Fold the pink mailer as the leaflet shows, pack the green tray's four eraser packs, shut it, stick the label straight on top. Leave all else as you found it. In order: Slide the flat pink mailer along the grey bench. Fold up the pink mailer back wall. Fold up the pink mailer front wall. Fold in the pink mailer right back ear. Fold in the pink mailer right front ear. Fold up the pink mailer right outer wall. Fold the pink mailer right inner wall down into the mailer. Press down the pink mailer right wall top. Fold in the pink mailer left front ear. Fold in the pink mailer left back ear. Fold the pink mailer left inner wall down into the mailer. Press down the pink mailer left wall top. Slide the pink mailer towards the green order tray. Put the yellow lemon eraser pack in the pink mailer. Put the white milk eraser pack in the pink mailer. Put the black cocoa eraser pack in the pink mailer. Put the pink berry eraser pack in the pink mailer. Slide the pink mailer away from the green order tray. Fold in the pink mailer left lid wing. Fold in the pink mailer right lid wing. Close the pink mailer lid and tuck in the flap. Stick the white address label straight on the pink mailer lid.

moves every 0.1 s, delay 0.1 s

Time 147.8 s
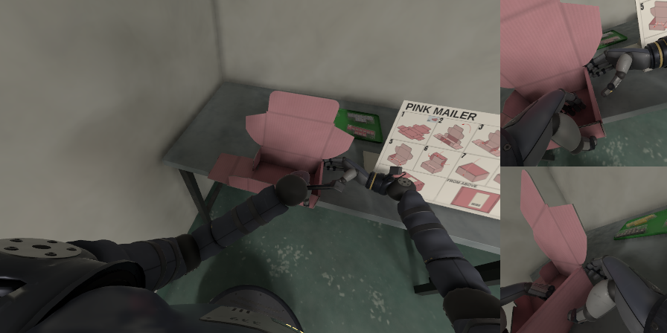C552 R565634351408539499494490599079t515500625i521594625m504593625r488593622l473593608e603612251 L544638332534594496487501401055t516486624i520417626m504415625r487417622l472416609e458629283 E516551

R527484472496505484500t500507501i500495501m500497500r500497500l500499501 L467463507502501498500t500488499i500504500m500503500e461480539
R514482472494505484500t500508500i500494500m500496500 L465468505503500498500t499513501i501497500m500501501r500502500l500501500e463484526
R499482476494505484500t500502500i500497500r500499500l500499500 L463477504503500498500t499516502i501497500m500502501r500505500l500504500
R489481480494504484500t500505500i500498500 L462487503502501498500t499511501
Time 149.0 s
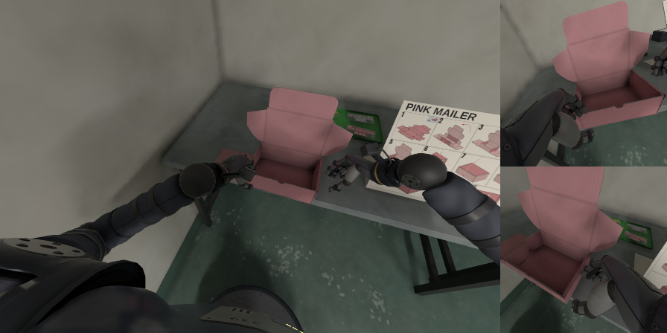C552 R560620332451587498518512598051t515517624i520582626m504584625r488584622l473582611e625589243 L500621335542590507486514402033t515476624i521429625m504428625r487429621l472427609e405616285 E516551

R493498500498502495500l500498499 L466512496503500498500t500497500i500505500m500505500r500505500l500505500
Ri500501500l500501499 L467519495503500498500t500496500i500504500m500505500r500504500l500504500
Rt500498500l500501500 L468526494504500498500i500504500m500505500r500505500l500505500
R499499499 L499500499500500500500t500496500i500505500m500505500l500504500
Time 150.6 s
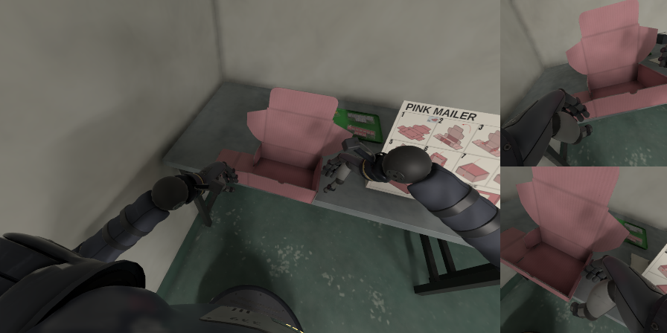C552 R556618332460591495523515596056t515512624i521582626m504583625r488583622l473585609e622589250 L486626333546588510486519403013t515467625i521439625m504439626r487438622l472437609e397618262 E516551

Le528519481
hold
hold
L499500500
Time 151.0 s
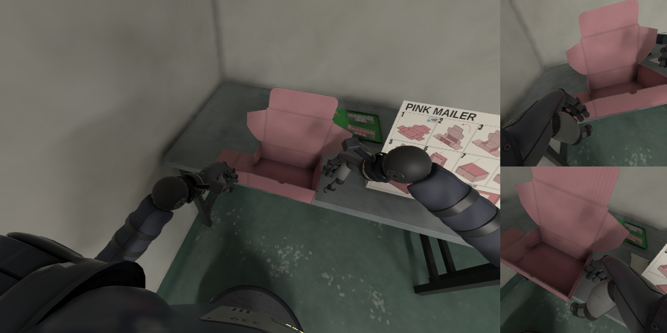C552 R556618332460591495523515596056t515512624i521582626m504583625r488583622l473585609e622589250 L486626333546588511486519403013t515467624i521439625m504439626r487438622l472437609e407625255 E516551

hold
hold
Lt500502500i500498500m500498499r500498500l500498500
L500500500
Lt500502500m500498500
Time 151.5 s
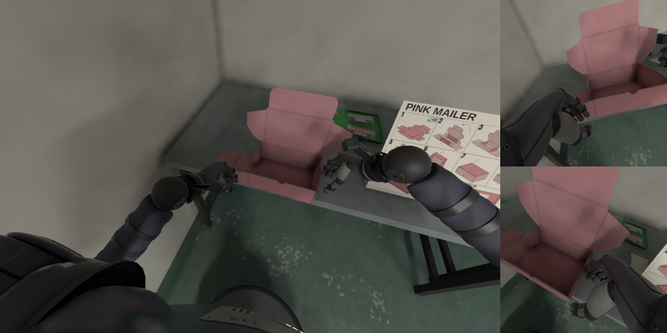C552 R556619332460591495523515596056t515512624i521582626m504583625r488583622l473585609e622589250 L486626333546588511486519403014t515468624i521438625m504438625r487438622l472436609e407625255 E516551

hold
hold
R500501506500501499500t500501500i500499500m500498500r500499500l500499500
R499502511499501497500i501500500m499500500r500498500l500498500
R499503514498501497500t500505500i500497500m500499500
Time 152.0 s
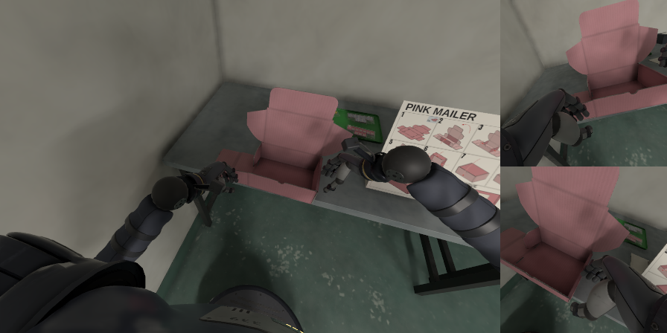C552 R556619333460592496523515596055t515512624i521582626m504582625r488583622l473585609e622589251 L486626333546588511486519403017t515469624i521437625m504437625r487437622l472435609e407625255 E516551

R499503514498502497500t500503500i500497500m500497500r499497500l500498500
R500503510t500507500i500496500m500498500r499497500l500497500
R501503505t501516498i500492499m500494499r500495500l500495500
R501502503500500499500t499500500i500499500m500498500
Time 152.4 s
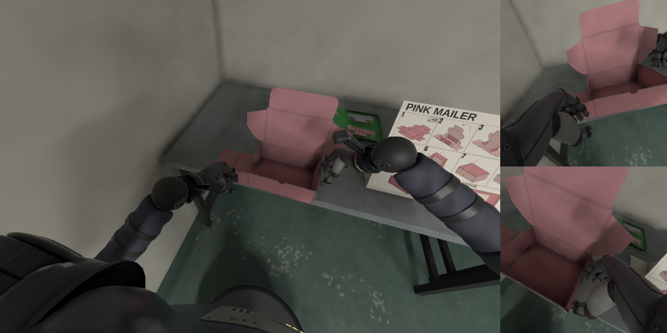C552 R556620338464593494526516595049t515516624i521579626m504580625r487580622l473582609e619589256 L486626333546588511486519403017t515469624i521437625m504437625r487437622l472435609e407625255 E516551

R500502502t500508499i500494499m500496500r500494500l499495500
R500503503500501499500t499497501i500498500r500497500l499498500
R500504503t500502500i500495500m500495500r500495500l500496500
R501505503m500495500l500496500
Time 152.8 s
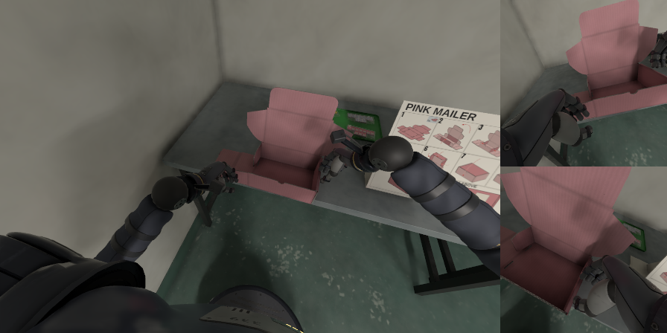C552 R557621339465593494526516595037t515523624i521574625m504576625r487574622l473576609e618590258 L486626333546588511486519403017t515469624i521437625m504437625r487437622l472435609e407625255 E516551

R501506503499500499500m500495500l500497500
R500509502t500505500i500498500m500499500
R500511501t500500501i500499500m500499500
R499515498t500505499i500498500m500499500
